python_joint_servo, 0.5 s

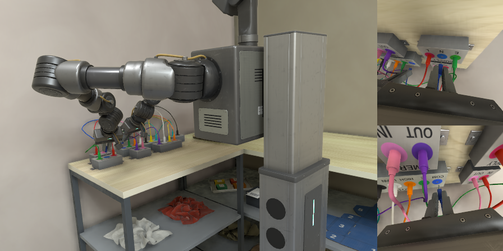R joints 91 -13 -112 56 -45 -24 142, 712 122 84, 68 21 -71, -30 96 0, 10. L joints 99 45 -120 113 -33 -37 131, 623 256 83, 69 -16 -70, 22 98 0, 10. Torso joints 680. Base. Camera -517 761 380, 74 -64 -18, -66 -75 -5
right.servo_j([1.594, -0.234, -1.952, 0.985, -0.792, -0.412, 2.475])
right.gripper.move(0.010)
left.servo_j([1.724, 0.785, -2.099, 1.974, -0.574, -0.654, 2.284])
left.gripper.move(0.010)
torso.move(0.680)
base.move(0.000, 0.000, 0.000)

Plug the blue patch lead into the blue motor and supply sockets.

right.servo_j([1.556, -0.232, -1.943, 0.961, -0.772, -0.429, 2.435])
right.gripper.move(0.000)
left.servo_j([1.699, 0.777, -2.124, 1.954, -0.522, -0.661, 2.252])
left.gripper.move(0.000)
